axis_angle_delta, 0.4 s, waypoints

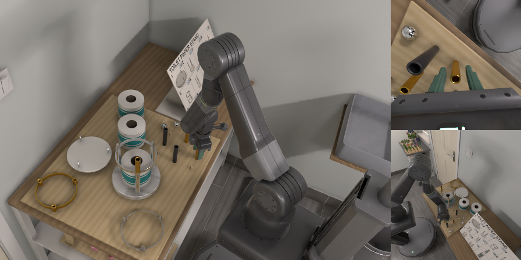R 422 -176 798, 0 0 -100, -79 62 0, 39. Base. Camera 39 702 2066, 27 -58 -76, -83 -54 11

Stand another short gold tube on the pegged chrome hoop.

position: 0.0 0.0 0.0; gripper: 0.0
base: 0.0 0.0 0.0
